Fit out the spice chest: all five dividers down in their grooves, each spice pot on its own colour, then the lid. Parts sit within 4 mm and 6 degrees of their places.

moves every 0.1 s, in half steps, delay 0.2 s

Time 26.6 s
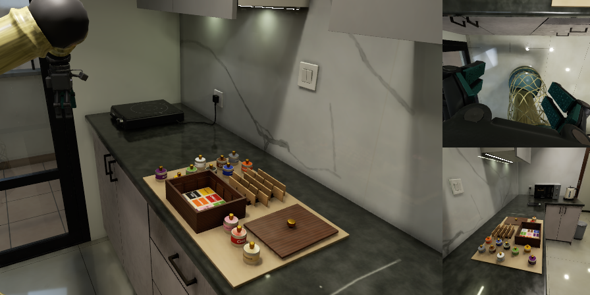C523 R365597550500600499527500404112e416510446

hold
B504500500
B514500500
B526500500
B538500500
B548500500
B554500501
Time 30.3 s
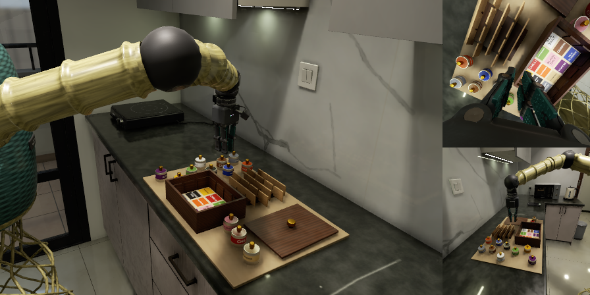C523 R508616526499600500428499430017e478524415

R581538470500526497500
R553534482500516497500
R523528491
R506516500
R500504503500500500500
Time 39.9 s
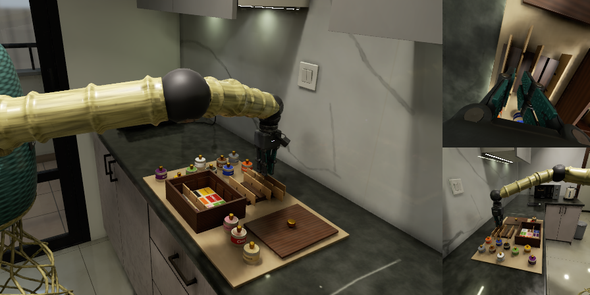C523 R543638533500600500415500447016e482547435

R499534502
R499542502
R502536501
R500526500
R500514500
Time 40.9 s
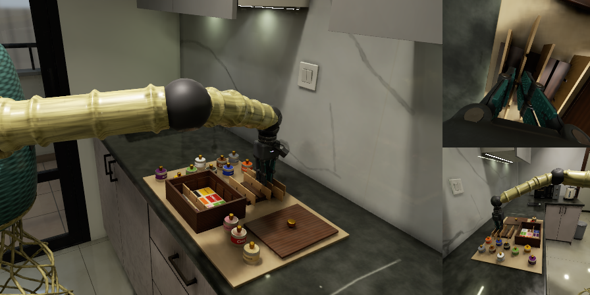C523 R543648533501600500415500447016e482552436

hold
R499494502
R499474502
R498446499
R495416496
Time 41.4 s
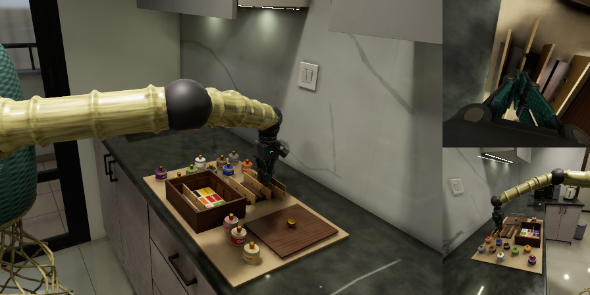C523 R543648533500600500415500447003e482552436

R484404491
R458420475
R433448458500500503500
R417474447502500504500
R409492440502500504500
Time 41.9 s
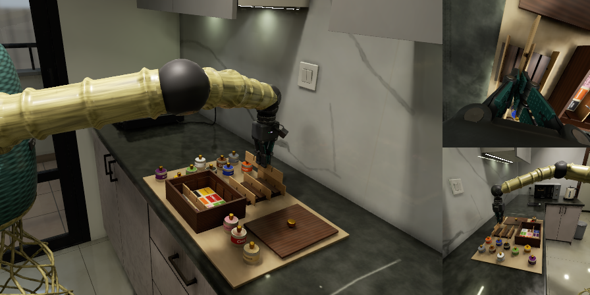C523 R539629531501600500415501447003e481539429

R406502440502500504500
R406502440502500504500
R406502440502500504500
R408502442502500504500
R421506451
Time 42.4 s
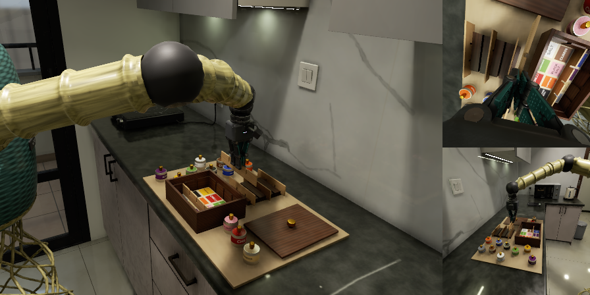C523 R515625516499600502415501447003e479529406

R439510461
R461514477500500503500
R479514487
R491510495
hold
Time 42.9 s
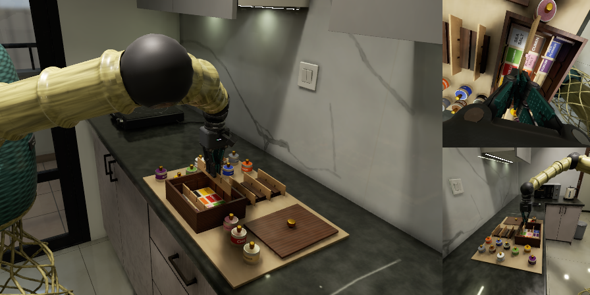C523 R496627504498600504415501447003e476526392

hold
hold
R502508501
R503516500
R501516498
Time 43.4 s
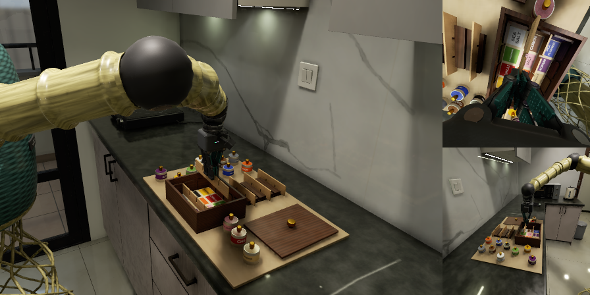C523 R495628504497600504415500447003e476526391

R503510497
R501510498
R500514500
R499520502496500499500
R497524503494500498500
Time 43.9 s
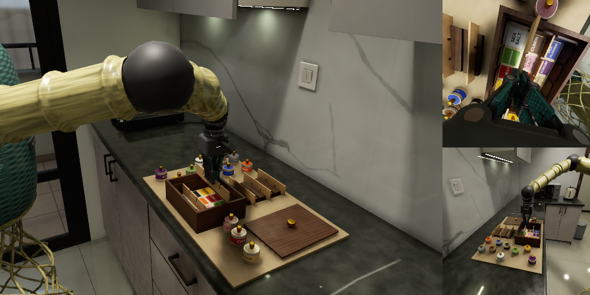C523 R496632503497600504415500447003e477528391

R497532503494500498500
R496540502495500496500
R499544502
R499544502
R500534500
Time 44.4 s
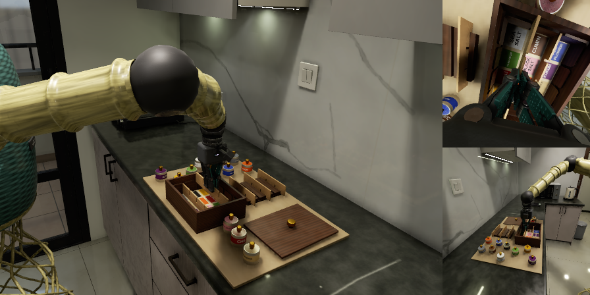C523 R495641504500600499415499447003e478530396

R498522499
R499510502
R499502502
hold
hold
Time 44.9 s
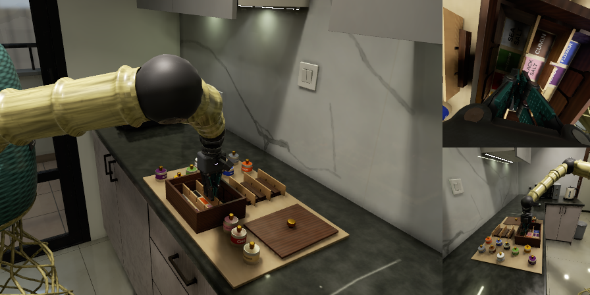C523 R495648504500600500415500447003e479534398

R500500500500500500510
hold
hold
hold
R499488502
R499470502
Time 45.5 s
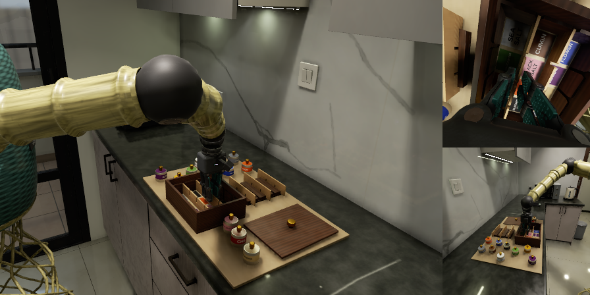C523 R495648504500600500415500447016e479534398

R505448507
R514434515
R531440532
R551464551
R564486563
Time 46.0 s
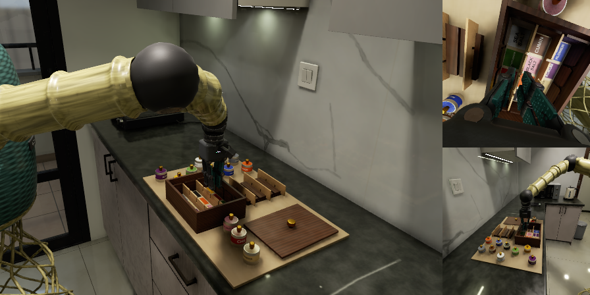C523 R497638505500600500415500447016e478529397

R569498567
R563506562
R554518554
R538528538
R520528520503500497500
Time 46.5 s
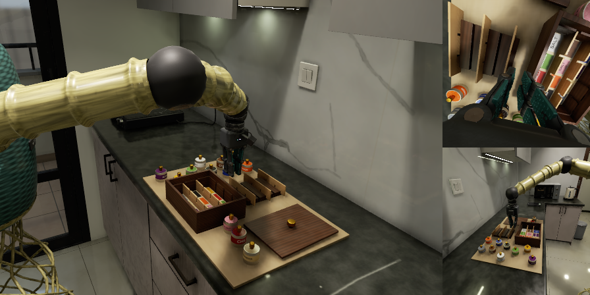C523 R514634522499600499415499447016e480533413

R506520505
hold
hold
hold
hold
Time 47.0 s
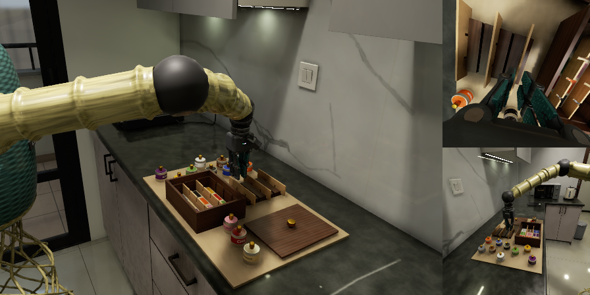C523 R518639526500600500415500447016e481538419

hold
hold
R500500500
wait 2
R500516500
R500534500
R500542500
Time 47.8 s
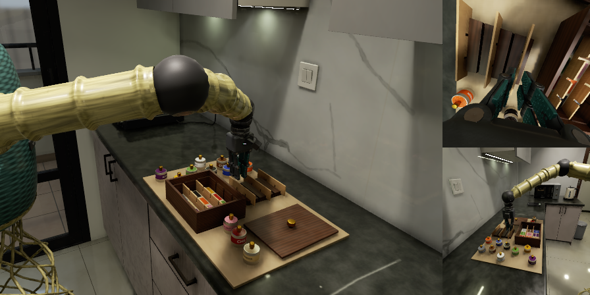C523 R518639526500600501415500447016e481537419

R500536500
R500524500
R498514499500500500484
R500506500
R499502502
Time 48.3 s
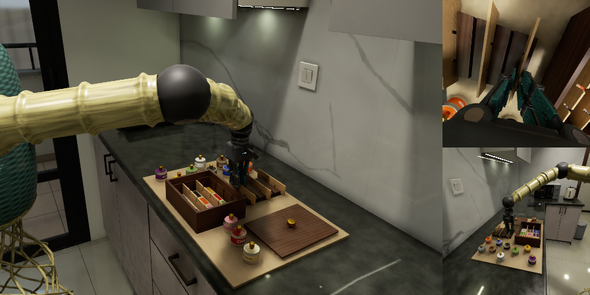C523 R519648525500600500415500447016e482542420

R499500502
R499496502
R500474500
R498444499500498500500
R495418496500494500500
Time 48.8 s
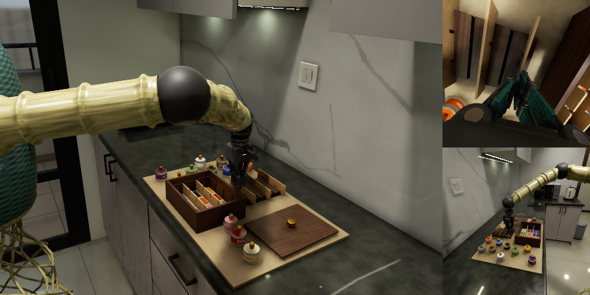C523 R518648526500600500415500447003e482543421

R492410491500486500500
R484424476499466502500
R473448461499444504500
R466472447499434504500
R461488441499434504500
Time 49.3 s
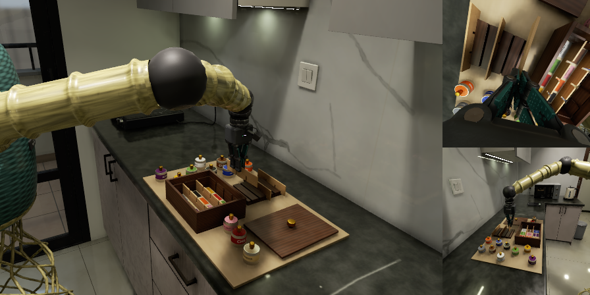C523 R517629523500600501423501436003e480533414

R458498438499434504500
R458502438499434504500
R458502438499434504500
R458500438499434504500
R459500441500434503500
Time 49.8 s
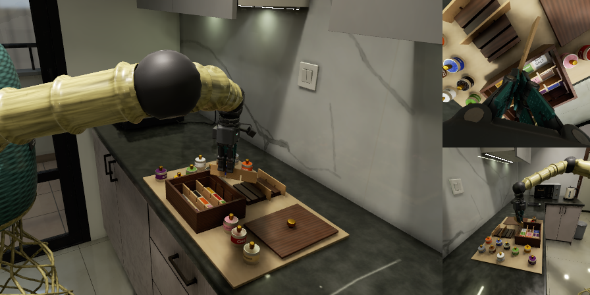C523 R506625507497600500474499403003e479532396

R459502441500434503500
R460504442499438504500
R466506447499444504500
R477508465499460502500
R486510483499478502500
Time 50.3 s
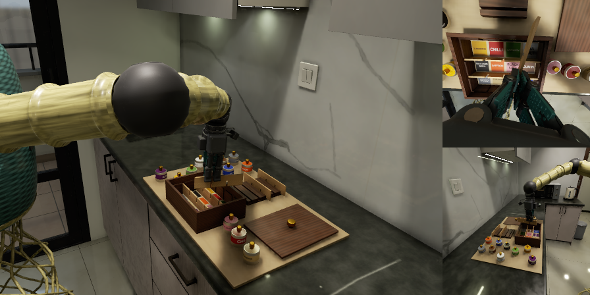C523 R495626491495600498535500406003e475534379

R492508493
hold
R500500500
hold
hold
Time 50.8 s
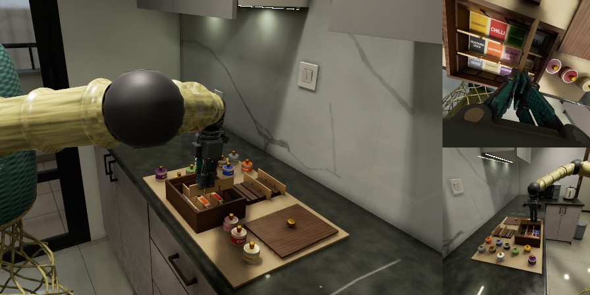C523 R491628486494600496553500415003e474536374

hold
hold
R500500503
hold
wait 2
R500506500
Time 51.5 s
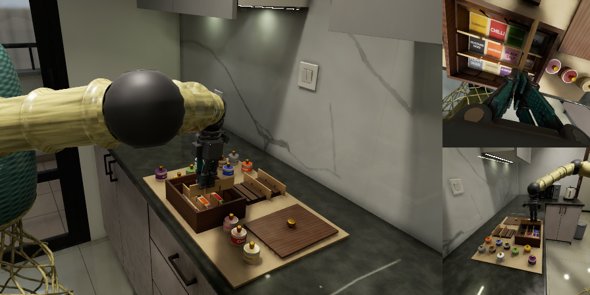C523 R492628486494600496552500415003e474536375

R500514500
R502514501
R505510504
R502510504
R499516502
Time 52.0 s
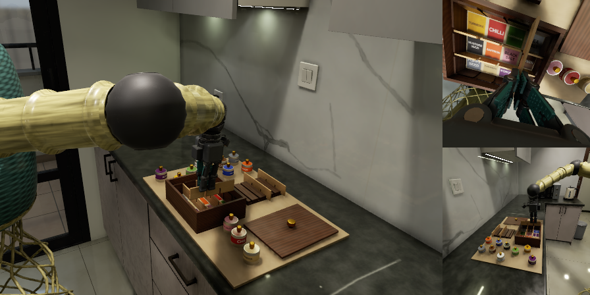C523 R492630486494600496552500415003e475537375

R498522499501500496500
R498526499504500493500
R497534497505500494500
R496540499504500495500
R497538500
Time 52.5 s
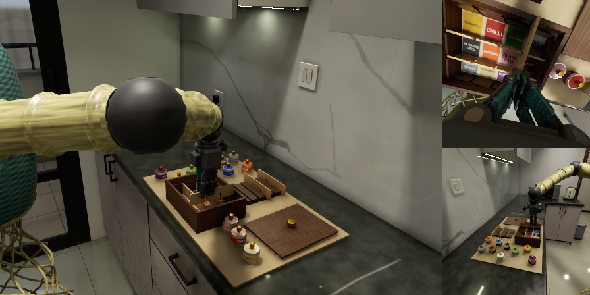C523 R492636486497600498552500415003e475538375

R499528502
R500514500
hold
hold
hold
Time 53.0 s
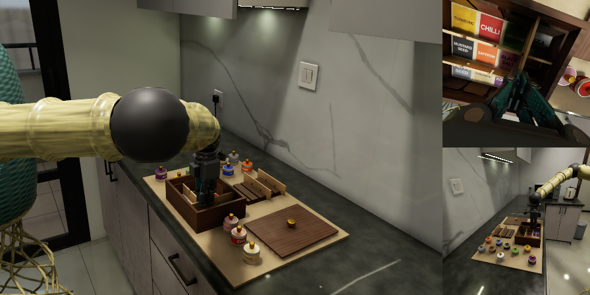C523 R491643486499600499552500415003e476542375

R499512502
R499524502
R500522500
R500512500
hold
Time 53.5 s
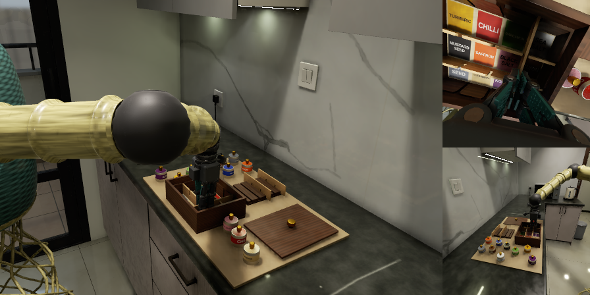C523 R491647486499600499552500415003e476543376

R499500502500500500510
hold
hold
hold
R500494500
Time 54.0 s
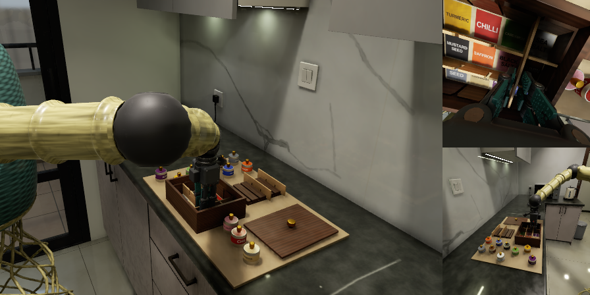C523 R491648486499600499552500415016e476544376

R500474500
R500452503500502500500e494482489
R513438516500514500500e496474502
R527438533500528500500e502470525
R542456555500544500500e511480549
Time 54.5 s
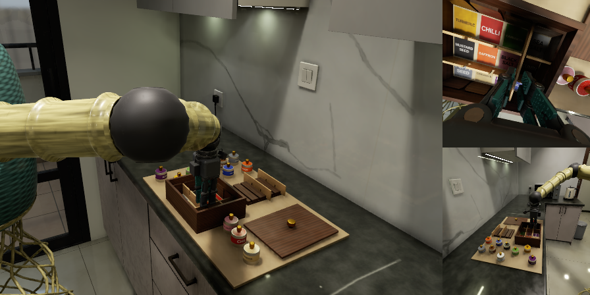C523 R492641486499600499551500414016e476542375

R550480567500556500500e516494567
R556496569500562500500
R558500571501562498500
R556500569501562498500
R556498569500562497500
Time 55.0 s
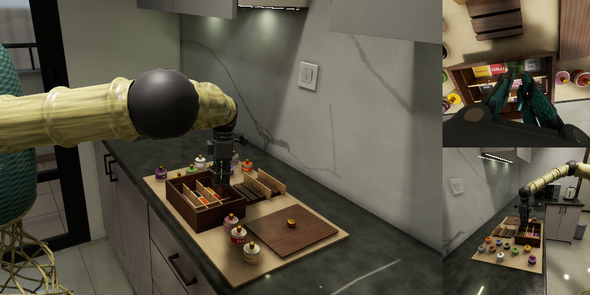C523 R505633502498600500506500400016e479538388

R558498571500562497500
R558500571501562498500
R556502569501562498500
R556504569501562498500
R553512567501560498500
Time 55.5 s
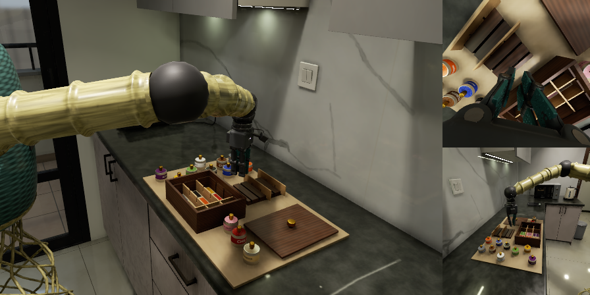C523 R521633520499600500450499413016e482539410

R548522557500556497500
R530528536500540497500
R514526515501522498500
R504516501501510498500
hold
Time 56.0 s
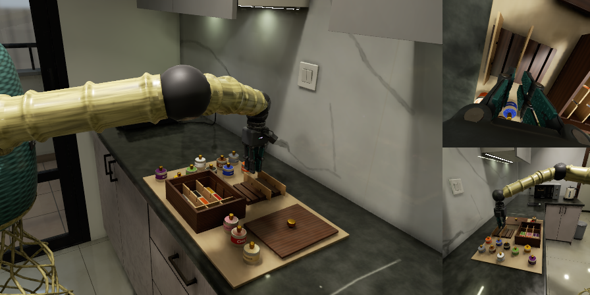C523 R532637534499600499416499445016e482544430

hold
R499500502
R499502502
R500516500
R500532500
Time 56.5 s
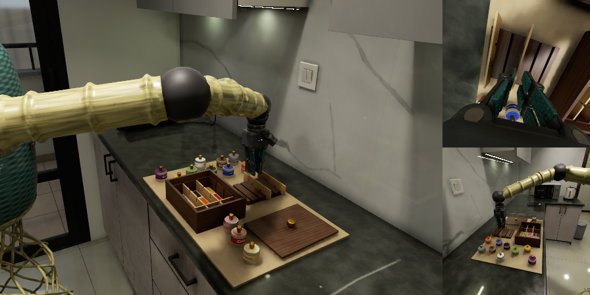C523 R532639534500600500415500447016e482545431

R500540503
R500536503501498498500
R500526500
R498516499500500500484
hold
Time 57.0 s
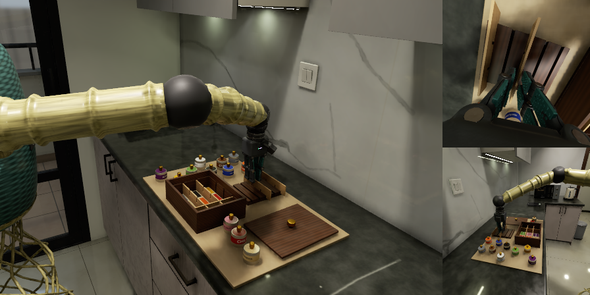C523 R532647535500600500415500447016e482549432

hold
hold
R501496498
R500476500
R500452500
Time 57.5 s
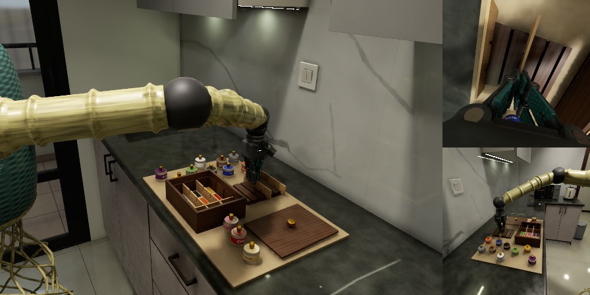C523 R532648535500600500415500447003e483551432

R496424499500498500500
R491410495500492500500
R476418482499472502500
R459442468500452503500
R446468456500442503500
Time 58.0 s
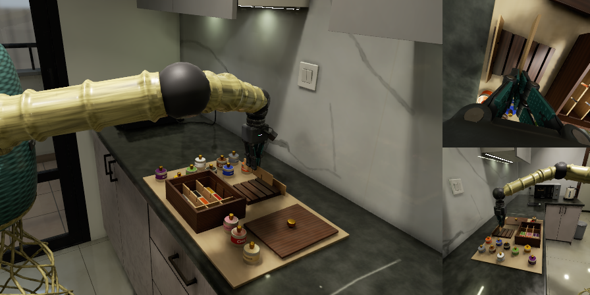C523 R531631534500600500418500443003e482542429

R438486449499440504500
R432498447499438504500
R432502447499438504500
R432502447499440504500
R432502447499440504500
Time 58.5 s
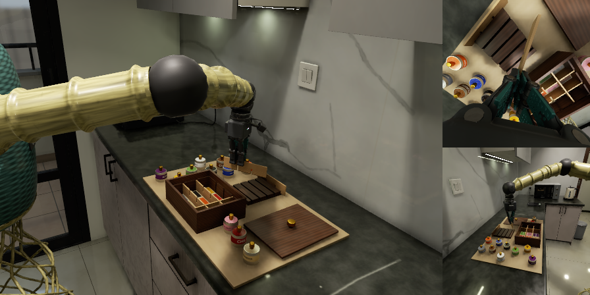C523 R515625521498600500460499408003e481536412

R432500447499438504500
R432502447499438504500
R432502447499440504500
R434504448499440504500
R441504455499448504500
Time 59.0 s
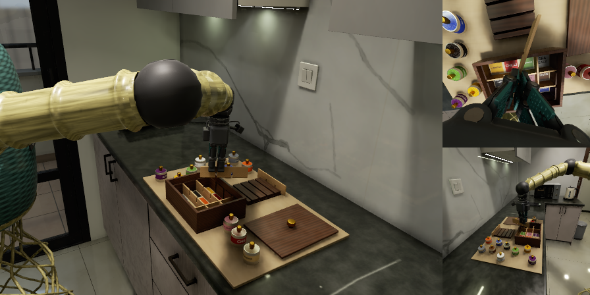C523 R497625507496600498516499401003e479536395

R452508464499458504500
R468510475500472503500
R482512487500484503500
R494508495499494502500
hold
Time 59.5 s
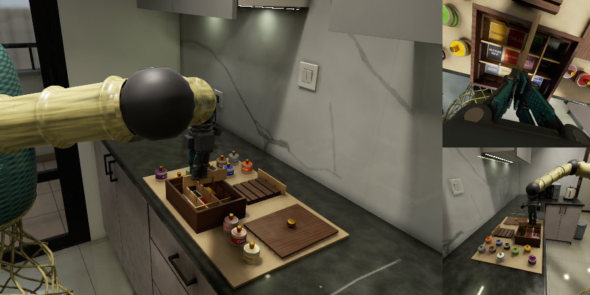C523 R485627497494600497552500414003e477536384

hold
hold
R498508499
R498514499
R502514501
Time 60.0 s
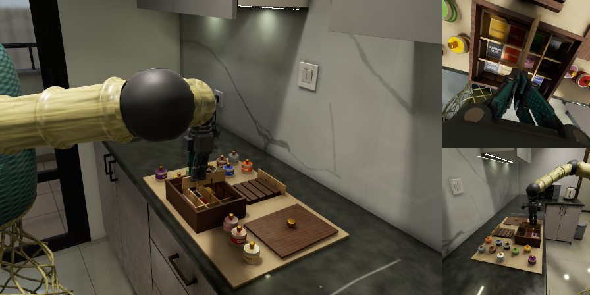C523 R484628497494600496553500415003e477537384

R503512503
R502512501
R499514502
R497520500501500496500
R496526499504500493500
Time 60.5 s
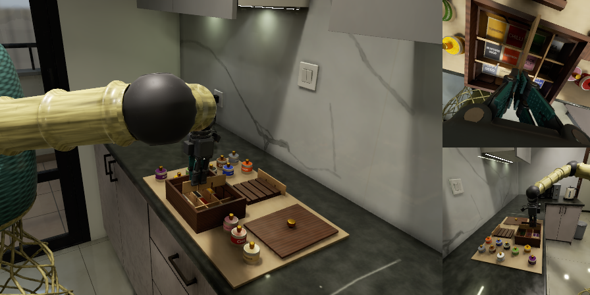C523 R485632497494600496553500415003e478539384

R496534499507500492500
R497538497505500494500
R497536497
R500528500
R500516503
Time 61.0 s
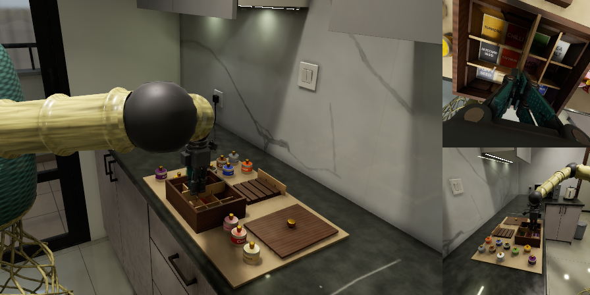C523 R484639497499600499553500415003e478542384

hold
hold
hold
hold
R500512500e503516497
R500522500e503516503
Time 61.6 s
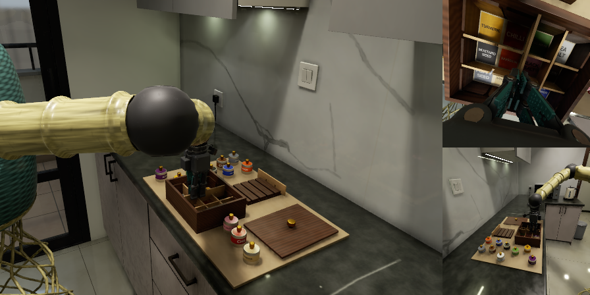C523 R484643497499600500553500415003e479544384

R498522499e503514503
R499512502e502506501
R499504502
R500500500500500500510
R500498500
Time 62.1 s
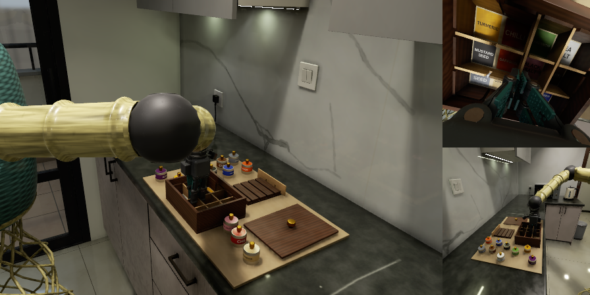C523 R484648497499600500553500415003e479546384

hold
hold
R499496502
R500474500
R503450503500502500500
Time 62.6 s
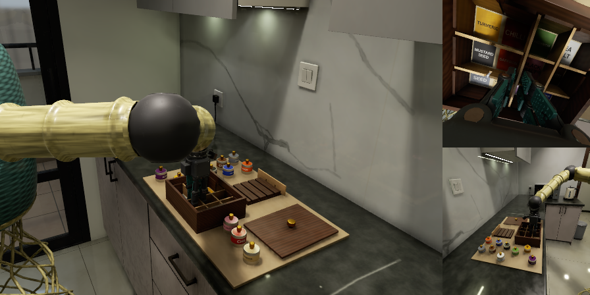C523 R484647497499600500553500415016e479546384

R520434517500516500500
R542436534500530500500
R566458552500546500500
R580484563500556500500
R586498569500562500500e514510576
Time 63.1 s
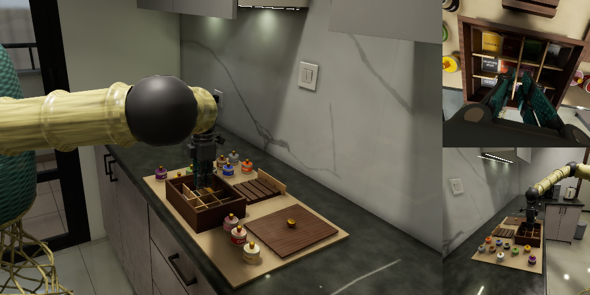C523 R490633501499600500539500408016e478540386

R588500570500562500500e513514577
R587500567501562498500e510512580
R587500567500562497500e508514583
R587502567500562497500e505516589
R589502568500562497500
